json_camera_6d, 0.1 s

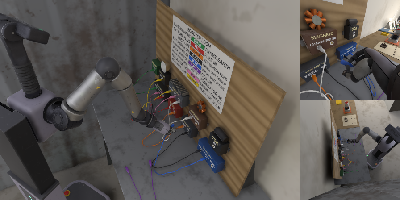R 109 143 1182, 52 25 82, 69 45 -57, 2, tips 14 27 90, 15 47 92, 5 38 53, -8 37 47. Base. Camera 1062, 0 -76 -65
{"arm": {"position": [0.109, 0.143, 1.182], "rotation": [0.512, -0.857, -0.064, 0.686, 0.452, -0.571], "gripper": 0.002, "thumb": [0.014, 0.027, 0.090], "index": [0.015, 0.047, 0.092], "middle": [0.005, 0.038, 0.053], "ring": [-0.008, 0.037, 0.047]}, "base": [0.000, 0.000, 0.000]}

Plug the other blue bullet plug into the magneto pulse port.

{"arm": {"position": [0.131, 0.141, 1.177], "rotation": [0.658, -0.751, -0.056, 0.550, 0.531, -0.644], "gripper": 0.000, "thumb": [0.015, 0.034, 0.087], "index": [0.016, 0.040, 0.088], "middle": [0.005, 0.038, 0.053], "ring": [-0.008, 0.037, 0.047]}, "base": [0.000, 0.000, 0.000]}
